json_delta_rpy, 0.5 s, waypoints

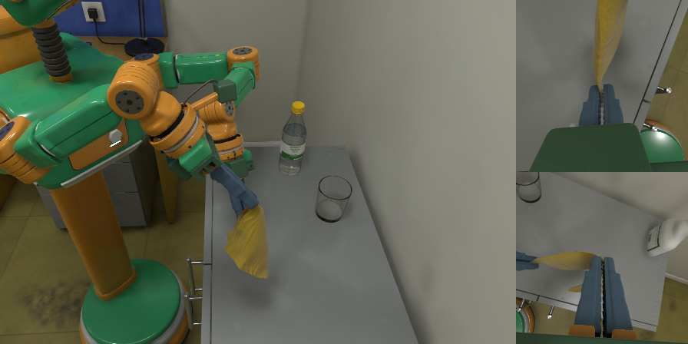R 513 34 310, 47 40 -79, 81 -55 21, 2. L 436 114 126, 46 -15 -87, -31 -95 0, 3. Camera 761 -264 738, -45 57 -69, 76 65 5

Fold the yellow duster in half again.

{"right": {"position": {"x": -5.1, "y": 33.1, "z": -19.5}, "rotation": {"roll": 7.2, "pitch": -0.6, "yaw": 8.7}, "grip": 0.04}, "left": {"position": {"x": -16.9, "y": 83.1, "z": 24.4}, "rotation": {"roll": 4.5, "pitch": 13.6, "yaw": -16.9}, "grip": 0.07}}
